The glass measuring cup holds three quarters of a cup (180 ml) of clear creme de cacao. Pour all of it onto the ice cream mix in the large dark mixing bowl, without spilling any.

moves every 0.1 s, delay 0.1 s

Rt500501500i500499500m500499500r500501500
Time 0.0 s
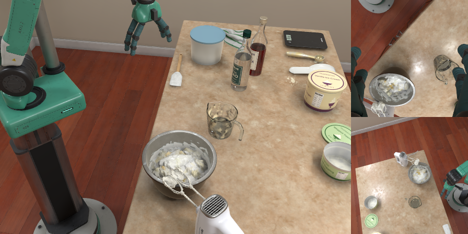C543 R475656507500600500581500559126t518426647i518574647m482574647r482426647e401586496

R501502499501502499500t500503501i500495502m500495502r500505502
R503505498501505497500t500511504i500484505m500484505r500516505
R505508496502509495500t500504501i500494502m500494502r500506502
R508511496503513492500t500510502i500485503m500485503r500515503
R510514496504516491500t500514503i500478503m500478503r500522503
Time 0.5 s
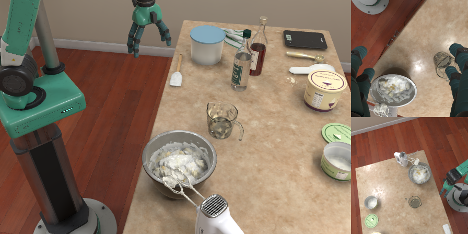C543 R477658506505600502585495552114t518433649i518564650m482564650r482436650e400586495

R510516496505517490500t500499499i500502499m500502499r500498499
R510517496505517490500t500490496i500516495m500516495r500484495
R510517496505518490500
R510517497504518491500
R510517497505518491500
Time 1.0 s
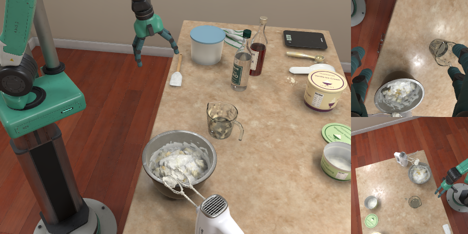C543 R482666505522597506594477524122t518430647i518569648m482569648r482431648e396584494

R510517497505517491500t500499500
R510517495505517490500
R511517495505517490500
R511517495506517490500
R511517495507517491500
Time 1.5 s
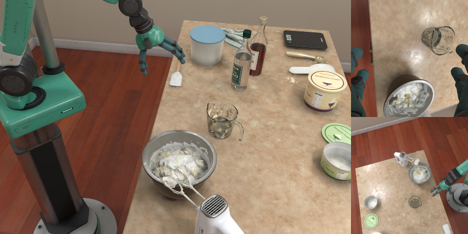C543 R488674503539592505592461493126t518429646i518571647m482571647r482429647e395584493

R510518494507517490500
R511517494507516490500
R511518494508515490500
R511517493509515490500
R511517493510515490500
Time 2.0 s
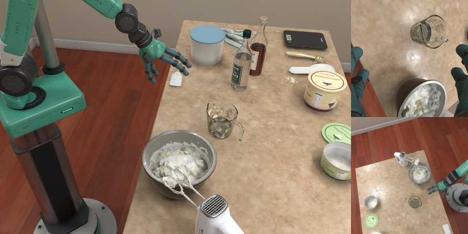C543 R494683500555584503578450463126t518429646i518571647m482571647r482429647e399585493

R512516493511514490500
R512517494513513490500
R512517494513512490500
R511517494514511491500
R512516494515510491500
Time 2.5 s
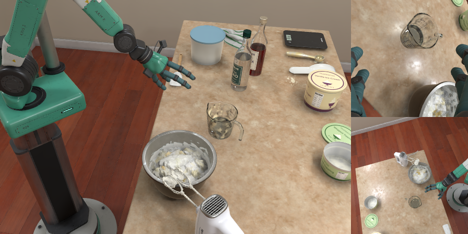C543 R500691497569572505558449437126t518429646i518571647m482571647r482429647e406588492

R511517494516510492500
R511517494517509492500
R511517494517508492500
R511516493517508493500
R510517492518508493500
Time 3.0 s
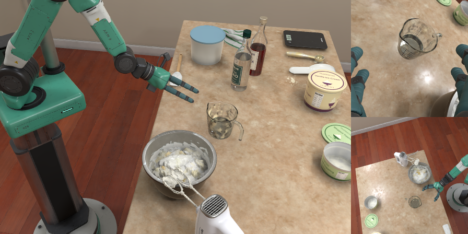C543 R506699494579560512540463416126t518429646i518571647m482571647r482429647e417595488

R510517490518507493500
R510518489518506493500
R510518487518507493500
R509518486517507493500
R508516487514506494500
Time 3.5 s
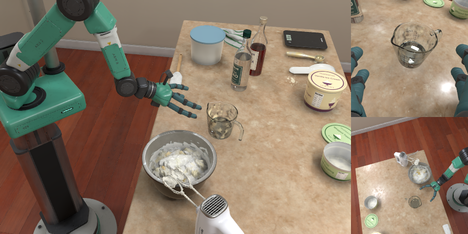C543 R511707489587545518526488404126t518429646i518571647m482571647r482429647e430606482

R507513488511504495500
R504508492507503497500
hold
hold
R500500500
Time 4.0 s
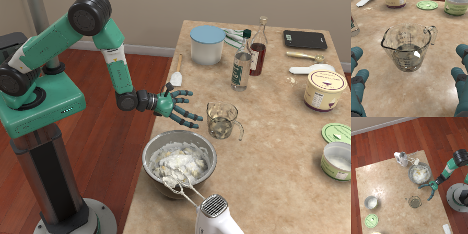C543 R514711485591538519520500402126t518429646i518571647m482571647r482429647e438614476

hold
R501503500
R505511502
R510521504
R518533506
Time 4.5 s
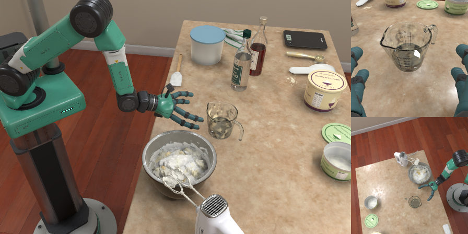C543 R515714485591538519520500402126t518429646i518571647m482571647r482429647e439616476

R525538508500501500500
R531538509
R535533510
R536525508
R535518508t500502501i500498501m500498501r500502501
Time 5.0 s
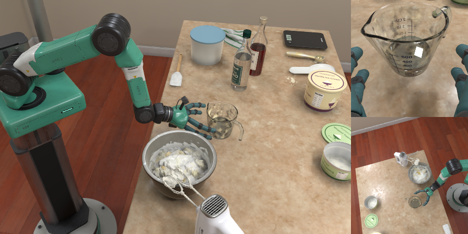C543 R529731489591538518520500402126t518429646i518571647m482571647r482429647e450633480

R531511506t500507502i500491503m500491503r500509503
R526508506t500505500i500495500m500495500r500505500
R519505504
R513503502t500499499i500503499m500503499r500497499
R507501501t500509502i500486503m500486503r500514503
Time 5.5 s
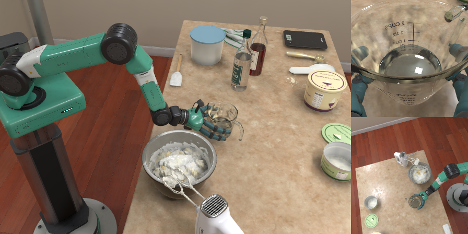C543 R542736492591538518519500402115t518434647i518565647m482565647r482435647e455643483

Rt500500501i500499500m500499500r500501500
Rt500507502i500487502m500487502r500513502
Rt500515502i500477501m500477501r500523501
Rt500529501i500457498m500457498r500543498
Rt500530499i500455495m500459495r500541495
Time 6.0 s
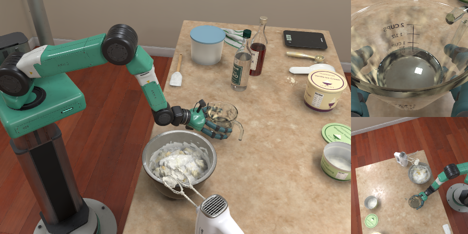C543 R543736492591538518519500402099t518442649i518556649m482553650r482447650e455644483

Rt500527499i500456496m500459495r500540495
Rm500459495
hold
hold
R499498499
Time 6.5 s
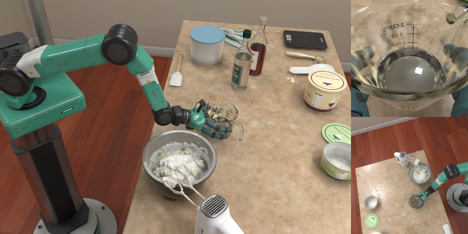C543 R543736492591538518519500402096t518443648i518556648m482553649r482448649e455643483

R499492499
R499483498
R499470496
R496460492500501499500
R494453484
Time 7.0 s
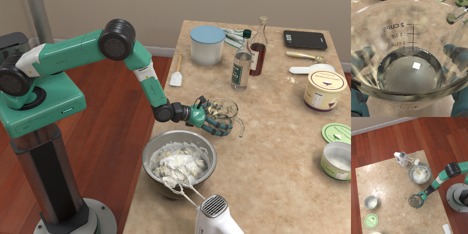C543 R543729491591538518519500402096t518443648i518556648m482553649r482448649e453639483

R492449477500502499500
R489450470500503500500
R487453466500503500500
R486457462500503500500
R485460458500504500500
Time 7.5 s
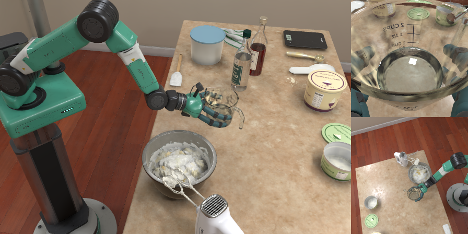C543 R538706478592538514515500401096t518443648i518556648m482553649r482448649e442620477

R484464455500505499500
R483467454498505498500
R483472454494505495500
R483475453489506492500
R484480455486506490500
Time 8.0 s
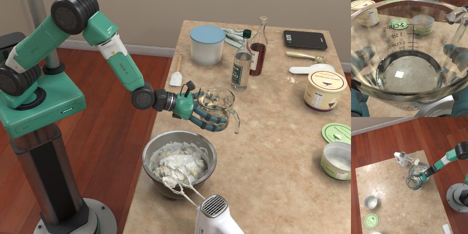C543 R530690455594534505507495400096t518443648i518556648m482553649r482448649e430609468

R484483456484505490500
R485486456484505490500
R485488456483505489500
R484491457483505489500
R484493457483505490500
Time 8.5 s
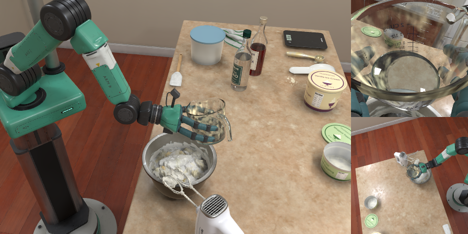C543 R523683433598516490495467406096t518443648i518555648m482553649r482448649e426608459

R485495457484504491500
R486496459484504491500
R488497466487503492500t500533497i500452491m500454490r500545490
R491498474489502494500
R495498486494501497500
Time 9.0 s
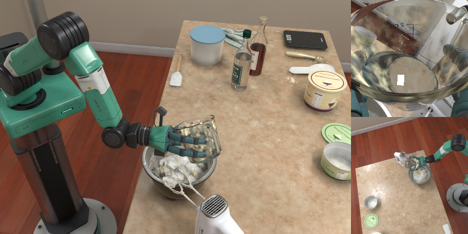C543 R516681413598497482483446418095t518444647i518555648m482552649r482448649e426615446

Rt500535497i500451491m500453490r500547490
R499499500
hold
Rt500535497i500450491m500452490r500547490
R499499500499500499500
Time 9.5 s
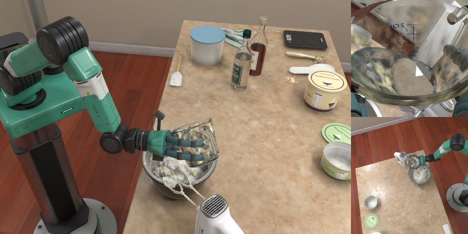C543 R515681410598495481482443420094t518445646i518555647m482553648r482449648e425617443

R500499501496500498500
R500499501493500497500
R500499501491500495500
R499499502490500494500
R498499502490500495500
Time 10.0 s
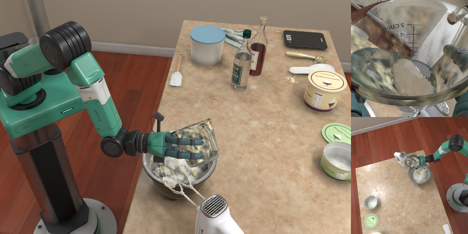C543 R515681411598488482478437426094t518445646i518555647m482553648r482449648e427620442

R498498502491500496500
R499497501492500496500
R499497502493500496500
R499497502493500496500
R499497502493500497500
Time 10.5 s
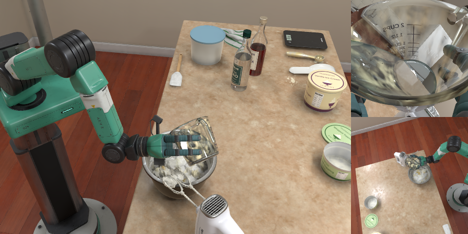C543 R515681411596478484473428435094t518445646i518555647m482553648r482449648e429625440

R499497502494500497500
R498497503494500497500
R498497504493500496500
R498497504493500496500
R499497503493500497500
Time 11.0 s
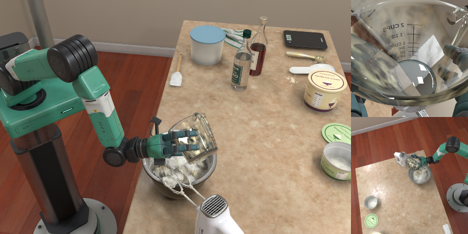C543 R514680413595471487469423444094t518445646i518555647m482553648r482449648e431628439

R498496503494500497500
R498495503494500497500
R498496504493500496500
R498496504493500496500
R498496504493500497500
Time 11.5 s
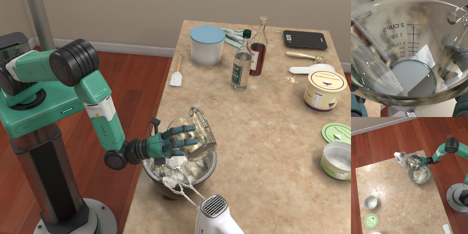C543 R513678415593464491464419453094t518445646i518555647m482553648r482449648e432630438

R498495504494500497500
R498495504493500497500
R498495504493500497500
R498495504493500496500
R497495505494499496500
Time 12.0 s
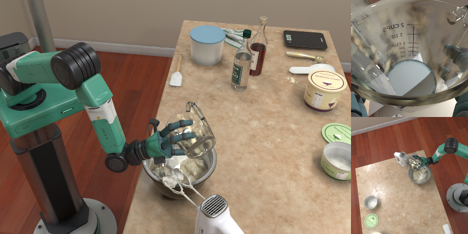C543 R512676417591458495460416463094t518445646i518555647m482553648r482449648e432632437

R497495505493499496500
R497493505492500496500
R497490506491500496500
R497486508490500495500
R496482508489500494500
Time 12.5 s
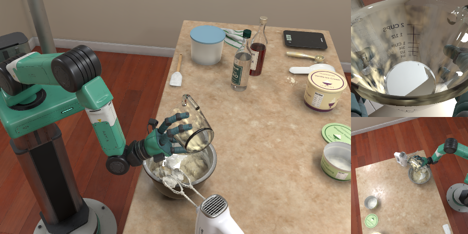C543 R511673419587452502454415474094t518445646i518555647m482553648r482449648e433634436

R496481508489500494500
R496481508489500495500
R496484508490500495500
R496488506492500496500
hold
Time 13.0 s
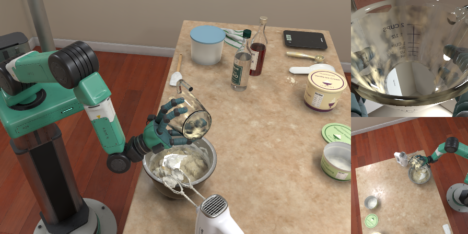C543 R508665424583445511446417490094t518445646i518555647m482553648r482449648e431631437

hold
hold
R501498501504500502500
R501498501508500504500
R501498504512500506500
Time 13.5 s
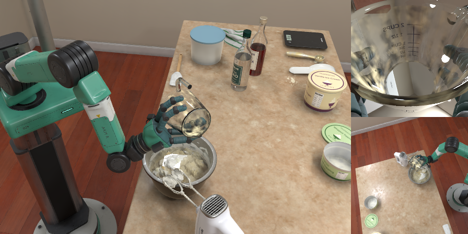C543 R508664424583445511446416489094t518445646i518555647m482553648r482449648e431630437

R502498507515499508500
R505498511517499509500
R506498514518499510500
R508499518518498510500
R509500520518498510500
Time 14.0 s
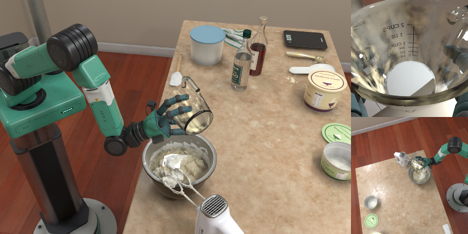C543 R511664428590456498459416465094t518445646i518555647m482553648r482449648e431623444

R511501522518498510500
R512502524518497510500
R513503526517497510500
R513504527517497510500
R514505529517497510500
